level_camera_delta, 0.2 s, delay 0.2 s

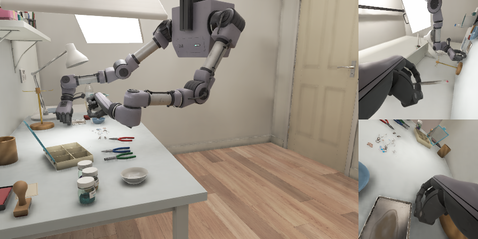R -612 366 1439, -1 100 6, 6 6 -100, 0, tips 16 42 108, 21 49 109, 5 43 67, -11 40 60, -27 38 54. L -375 210 1068, -93 36 12, 20 74 -64, 0, tips 15 -39 108, 21 -53 109, 5 -44 66, -12 -41 58, -27 -39 53. Base. Camera 1108, 0 23 97, 100 0 0

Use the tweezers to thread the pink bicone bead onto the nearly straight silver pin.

R500490500t501502499i500498499m500500498r500501498l500501499 L500500500t501497499i500503498m500501500r500500500l500500500 B500500500
